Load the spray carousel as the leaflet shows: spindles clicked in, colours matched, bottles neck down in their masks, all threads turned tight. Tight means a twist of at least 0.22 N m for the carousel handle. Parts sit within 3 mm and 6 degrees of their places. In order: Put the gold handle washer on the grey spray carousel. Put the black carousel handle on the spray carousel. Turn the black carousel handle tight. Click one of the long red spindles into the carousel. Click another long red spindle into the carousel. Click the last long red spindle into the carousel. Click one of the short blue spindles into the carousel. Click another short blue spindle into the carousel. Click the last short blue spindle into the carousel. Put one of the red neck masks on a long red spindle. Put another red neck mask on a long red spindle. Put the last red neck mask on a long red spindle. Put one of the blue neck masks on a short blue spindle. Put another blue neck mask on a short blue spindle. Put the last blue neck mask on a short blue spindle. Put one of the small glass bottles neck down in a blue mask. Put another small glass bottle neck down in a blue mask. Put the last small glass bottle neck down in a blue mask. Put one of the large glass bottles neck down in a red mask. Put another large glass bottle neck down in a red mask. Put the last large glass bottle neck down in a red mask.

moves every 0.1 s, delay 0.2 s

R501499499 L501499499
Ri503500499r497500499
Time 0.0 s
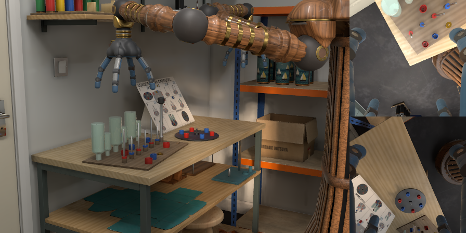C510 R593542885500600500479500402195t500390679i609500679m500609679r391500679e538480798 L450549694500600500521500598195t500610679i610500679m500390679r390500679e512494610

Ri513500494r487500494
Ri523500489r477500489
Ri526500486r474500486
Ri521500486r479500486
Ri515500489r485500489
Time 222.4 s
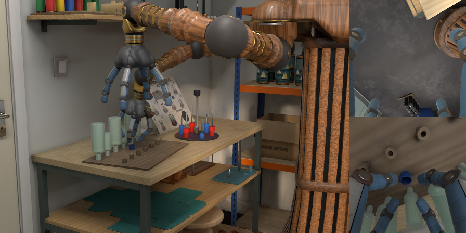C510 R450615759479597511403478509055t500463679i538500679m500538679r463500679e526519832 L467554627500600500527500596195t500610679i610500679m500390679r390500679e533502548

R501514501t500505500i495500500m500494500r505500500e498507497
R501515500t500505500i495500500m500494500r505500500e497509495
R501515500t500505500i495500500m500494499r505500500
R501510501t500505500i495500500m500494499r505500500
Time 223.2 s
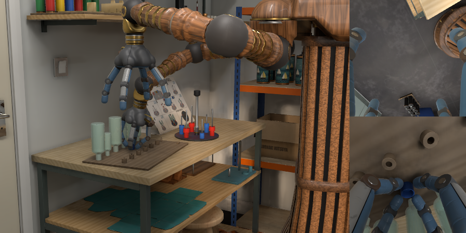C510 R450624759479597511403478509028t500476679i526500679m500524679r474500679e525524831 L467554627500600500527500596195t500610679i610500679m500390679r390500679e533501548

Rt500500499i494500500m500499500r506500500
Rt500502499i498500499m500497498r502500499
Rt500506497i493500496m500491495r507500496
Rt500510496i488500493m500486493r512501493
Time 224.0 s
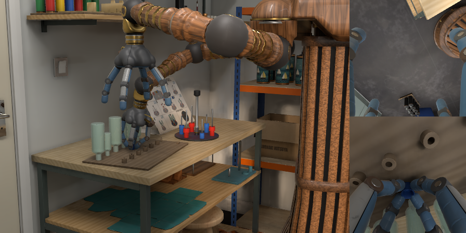C510 R450624759479597511403478509021t500479679i520500679m501521679r479500679e525524831 L467554627500600500527500596195t500610679i610500679m500390679r390500679e533501548

R503491500
R509485498500501501500
R517481496
R528479493501501501500e503487505
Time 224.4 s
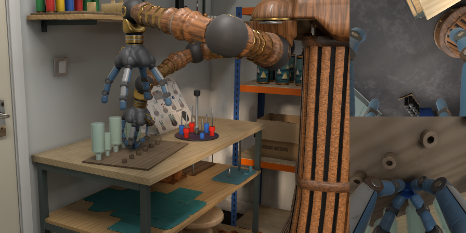C510 R451622759479597511403478509021t500479679i520500679m500520679r479499679e526523832 L467554627500600500527500596195t500610679i610500679m500390679r390500679e533501548

R537479491502502502500e503483505
R543479490502503502500e504485506
R546479490501504502500e504488504
R545481495501505501500e505490505
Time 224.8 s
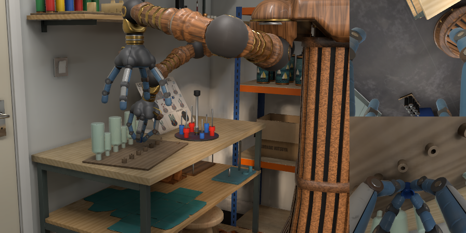C510 R463613756476596514404474512021t500479679i520500679m500520679r479499679e528516835 L467554627500600500527500596195t500610679i610500679m500390679r390500679e533501548

R542483504501507499500e508492509
R537483516500511498500e513492513
R533484526500514497500i485498492e518489519
R529486535499516496500e525491524
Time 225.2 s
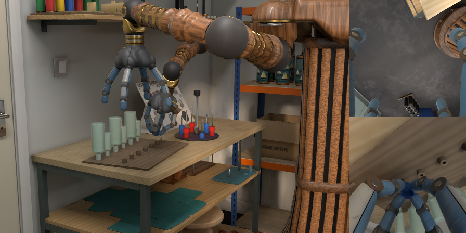C510 R482605755476595517406472520021t500479679i520500679m500520679r479499679e533511840 L467553626500600500527500596195t500610679i610500679m500390679r390500679e533501548

R527486540498517495500e531492527
R527487543499518495500e534494528
R526485543499518495500e536492527
R526487544499517496500e539491526
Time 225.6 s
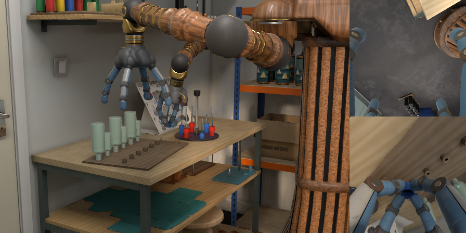C510 R495599771485597520412478542021t500479679i520500679m500520679r479499679e546507852 L467554627500600500527500596195t500610679i610500679m500390679r390500679e533501548

R526488545499516496500e542491525
R528488544500515496500e543491523
R530490542500514497500e544492520
R533493539500512500500e549494519
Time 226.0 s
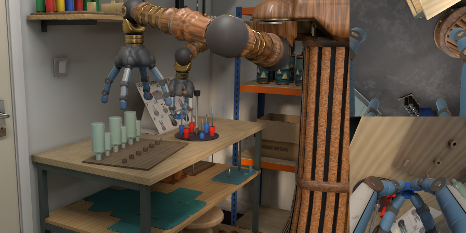C510 R506593790495598521424483563021t500479679i520500679m500520679r479499679e566503864 L467554627500600500527500596195t500610679i610500679m500390679r390500679e533501548

R536495537501510502500e553495518
R538501533501508503500e554496515
R537506528502506504500
R530511521502504503500
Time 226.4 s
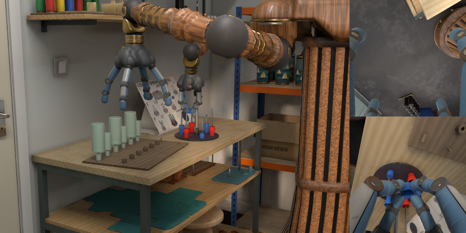C510 R520590807498598521436482575021t500479679i520500679m500520679r479499679e590500872 L467554627500600500527500596195t500610679i610500679m500390679r390500679e533502548

R521514514501503502500
R511514508
R505511503m499485492
R502506500
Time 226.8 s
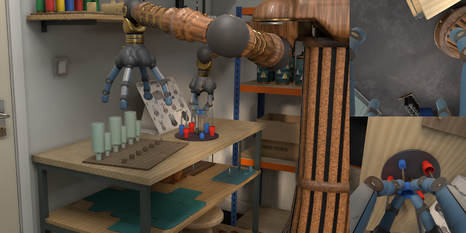C510 R532596815494597523442478578021t500479679i520500679m500520679r479499679e603504875 L467553627500600500527500596195t500610679i610500679m500390679r390500679e533502548

hold
hold
hold
R501501500
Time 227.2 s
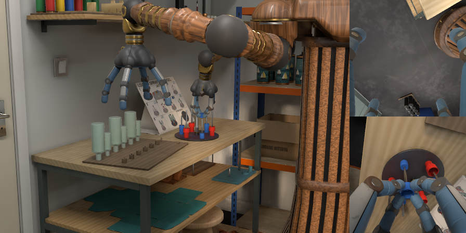C510 R532598815495597523442478578021t500479679i520500679m500520679r479499679e603505875 L467554627500600500527500596195t500610679i610500679m500390679r390500679e533501548

R502503500
R502506500
R501510500
R501517500
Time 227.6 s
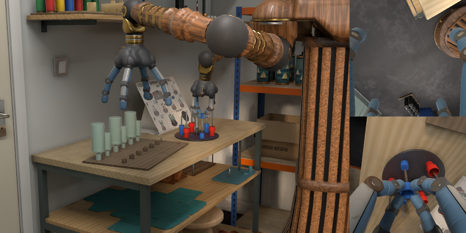C510 R532600815495597523442478578021t500479679i520500679m500520679r479499679e603506875 L467554627500600500527500596195t500610679i610500679m500390679r390500679e533501548

R501523501e496515501
R501527500m498486493e495517501
R501528500e494519500
R501524499500500501500e495517500
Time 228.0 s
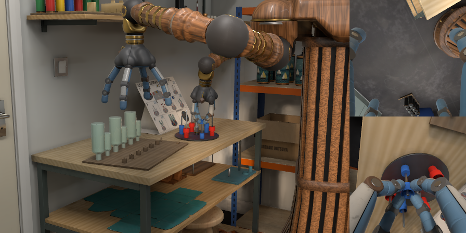C510 R532609816495597523442478578021t500479679i520500679m500520679r479499679e601512875 L467553627500600500527500596195t500610679i610500679m500390679r390500679e533501548

R501518500
R502510500
R501504500
R501502500
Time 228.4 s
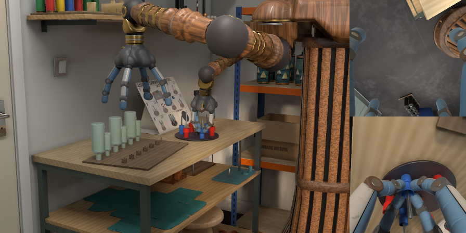C510 R532618816494597523442478578021t500479679i520500679m500520679r479499679e601518875 L467553627500600500527500596195t500610679i610500679m500390679r390500679e533502548

hold
hold
R501496500t500506497i492499496m499493496r508500496
R502491500t500499500i499500500m500499500r501500500
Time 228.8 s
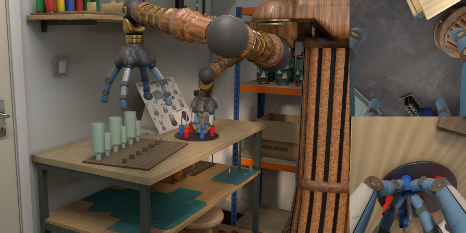C510 R532618815494597523442478578021t500479679i520500679m500520679r479499679e601519875 L467554627500600500527500596195t500610679i610500679m500390679r390500679e533502548

R502484500i501500500m500501500r499500500
R501478500t500499500i502500500m500502500r499500500
R500471499t500499499i502500499m500502499r498500499e499480499
R498466499500499499500t500498499i502500499m500503499r497500499e496474498
